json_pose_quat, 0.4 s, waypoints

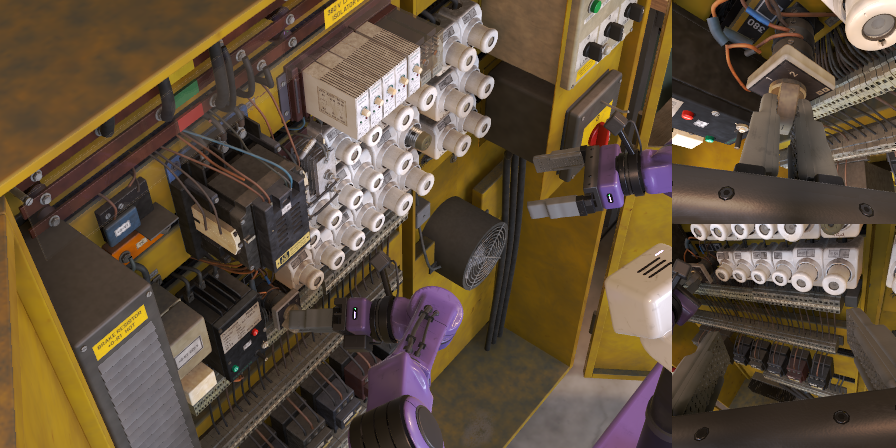R 419 -303 1213, 82 47 -34, 47 -88 -6, 94. L 597 60 1102, 85 46 -26, 0 -50 -87, 14. Camera -92 671 2351, 46 -47 -75, -76 -65 -6
{"right": {"position": [0.419, -0.303, 1.213], "rotation": [0.166, -0.797, -0.182, -0.552], "gripper": 0.094}, "left": {"position": [0.597, 0.060, 1.102], "rotation": [0.437, -0.757, 0.243, -0.421], "gripper": 0.014}}

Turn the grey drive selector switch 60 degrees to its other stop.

{"right": {"position": [0.434, -0.278, 1.239], "rotation": [0.135, -0.789, -0.170, -0.575], "gripper": 0.060}, "left": {"position": [0.591, 0.060, 1.102], "rotation": [0.441, -0.755, 0.244, -0.420], "gripper": 0.032}}
